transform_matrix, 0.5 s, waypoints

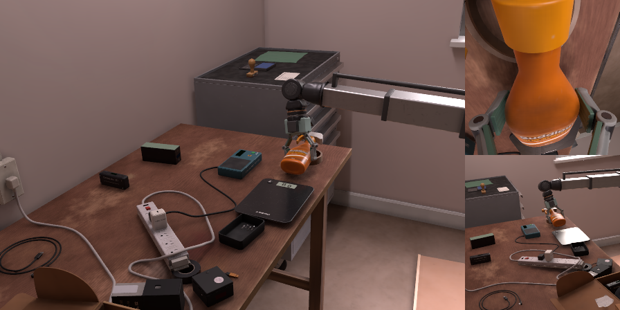R 606 -542 42, 8 36 -93, -63 74 23, 78. Base. Camera 1261 694 694, -29 -86 -41, -94 34 -5
matrix: -0.773 -0.629 0.081 0.606 -0.567 0.742 0.358 -0.542 -0.285 0.231 -0.930 0.042; gripper: 0.078
base: 0.000 0.000 0.000

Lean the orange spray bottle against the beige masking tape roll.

matrix: -0.772 -0.630 0.080 0.606 -0.568 0.742 0.356 -0.542 -0.284 0.230 -0.931 0.023; gripper: 0.062
